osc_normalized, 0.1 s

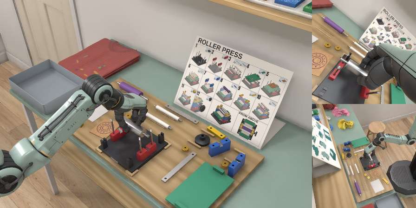R 571 87 135, 0 1 -100, 97 24 0, 25, tips 19 33 148, 30 78 150, 8 78 149, -14 52 68. Base. Camera 174 -765 965, 40 67 -62, 84 -54 -4

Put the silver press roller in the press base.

[0.002, -0.001, -0.065, 0.000, 0.000, 0.000, 0.82, 0.000, 0.000, 0.000, 0.000, 0.000, 0.000, 0.000, 0.000, 0.000, 0.000, 0.000, 0.000, 0.000, 0.000, 0.000]
